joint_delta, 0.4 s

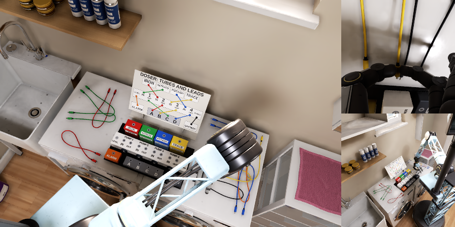R joints 20 64 14 105 138 -22 1, 635 -93 34, -9 -2 -100, -89 -45 9, 4, tips 0 -15 158, 30 111 168, 0 12 160, -30 108 169. Torso joints 767. Base. Camera 169 -161 1401, 39 28 -88, 64 -76 5

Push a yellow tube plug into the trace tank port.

R521445531525515460474496t500510494i500496503m500483490r500496502 B500500500
